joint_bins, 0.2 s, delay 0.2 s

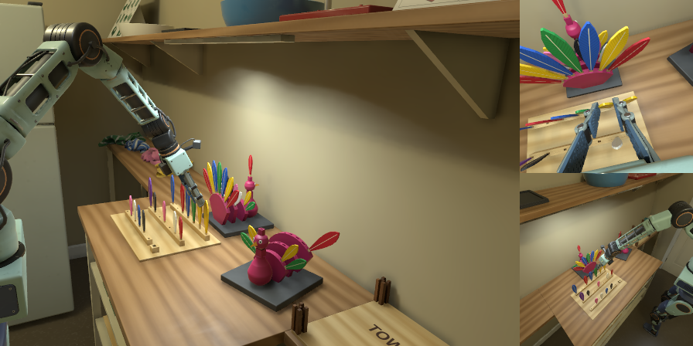R joints -44 47 -4 85 -30 30 64, 584 383 984, 46 2 -89, 3 -100 0, 30. Torso joints 449. Base. Camera 136 -812 1436, 47 84 -27, 87 -49 3

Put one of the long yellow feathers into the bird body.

136 106 130 154 129 119 121 0 128 128 128 128
